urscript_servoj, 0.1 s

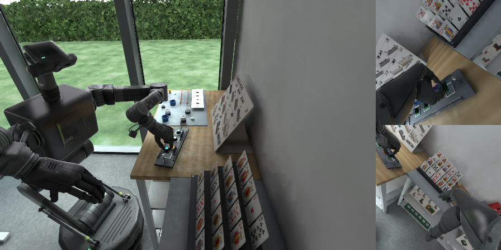R joints 85 64 -32 112 -90 99 -165, 450 -301 231, 0 0 -100, 88 48 1, 96, tips 15 -12 123, 21 106 124, 4 106 125, -13 107 122, -28 104 102. L joints 96 33 -81 118 51 -104 79, 498 117 65, 0 17 -98, -99 -11 -1, 6, tips 16 -31 124, 16 -60 126, 6 -45 64, -11 -43 57, -22 -42 52. Torso joints 182. Base. Camera 837 -506 654, -29 78 -55, 94 33 -3
servoj([1.4894, 1.1168, -0.5560, 1.9478, -1.5669, 1.7212, -2.8782]) # right
rq_move(0) # right
set_thumb([0.015, -0.012, 0.123]) # right
set_index([0.021, 0.106, 0.124]) # right
set_middle([0.004, 0.106, 0.125]) # right
set_ring([-0.013, 0.107, 0.122]) # right
set_little([-0.028, 0.104, 0.102]) # right
servoj([1.6703, 0.5748, -1.4110, 2.0508, 0.8956, -1.8194, 1.3870]) # left
rq_move(239) # left
set_thumb([0.016, -0.031, 0.124]) # left
set_index([0.016, -0.060, 0.126]) # left
set_middle([0.006, -0.045, 0.064]) # left
set_ring([-0.011, -0.043, 0.057]) # left
set_little([-0.022, -0.042, 0.052]) # left
set_torso([0.182])
set_base([0.000, 0.000, 0.0000])

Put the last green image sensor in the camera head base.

servoj([1.4859, 1.1172, -0.5563, 1.9493, -1.5676, 1.7182, -2.8776]) # right
servoj([1.6517, 0.5751, -1.4531, 2.0508, 0.8652, -1.7894, 1.4173]) # left
rq_move(255) # left
set_thumb([0.017, -0.040, 0.122]) # left
set_index([0.018, -0.050, 0.123]) # left
set_middle([0.006, -0.045, 0.063]) # left
set_ring([-0.010, -0.042, 0.057]) # left
set_little([-0.021, -0.041, 0.051]) # left
set_torso([0.184])
set_base([0.000, 0.000, 0.0002])
